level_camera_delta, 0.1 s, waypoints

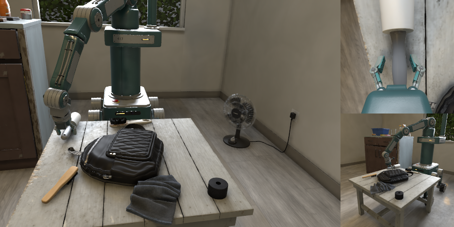R -412 505 987, -5 91 42, 99 -1 12, 52. Base. Camera 942, 2 37 93, 100 -5 0

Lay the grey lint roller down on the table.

R500481498501500500500 B500500500
